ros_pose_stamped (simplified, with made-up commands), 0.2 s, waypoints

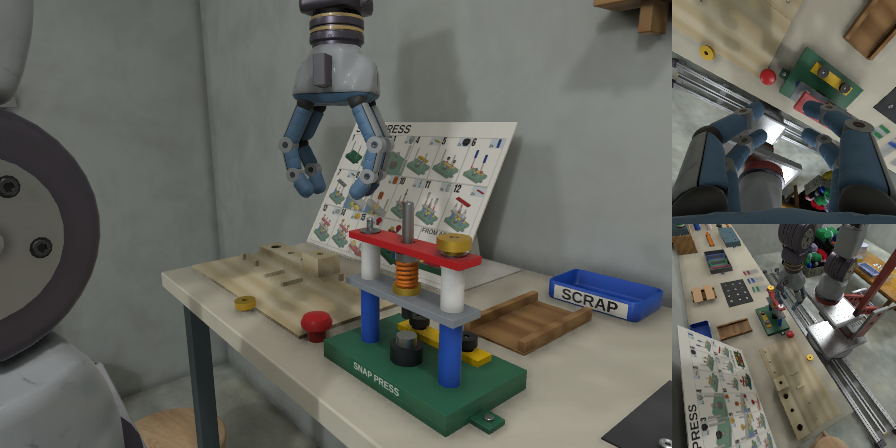R 646 122 1027, -5 -4 -100, 55 -83 0, 42, tips 18 -29 147, 18 29 147, -18 29 147, -18 -29 147. Camera 325 -316 1104, 57 79 -22, 81 -59 -2
pose: {position: {x: 0.6463, y: 0.1217, z: 1.0271}, orientation: {x: 0.957, y: 0.288, z: -0.031, w: 0.010}}
gripper: {position: 0.0423}
thumb: {thumb_x: 0.0184, thumb_y: -0.0292, thumb_z: 0.1468}
index: {index_x: 0.0184, index_y: 0.0291, index_z: 0.1469}
middle: {middle_x: -0.0184, middle_y: 0.0292, middle_z: 0.1471}
ring: {ring_x: -0.0184, ring_y: -0.0290, ring_z: 0.1468}

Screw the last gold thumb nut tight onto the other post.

pose: {position: {x: 0.6447, y: 0.1405, z: 1.0194}, orientation: {x: 0.907, y: 0.419, z: -0.034, w: 0.017}}
gripper: {position: 0.0422}
thumb: {thumb_x: 0.0184, thumb_y: -0.0291, thumb_z: 0.1469}
index: {index_x: 0.0184, index_y: 0.0289, index_z: 0.1471}
middle: {middle_x: -0.0184, middle_y: 0.0290, middle_z: 0.1470}
ring: {ring_x: -0.0184, ring_y: -0.0291, ring_z: 0.1469}
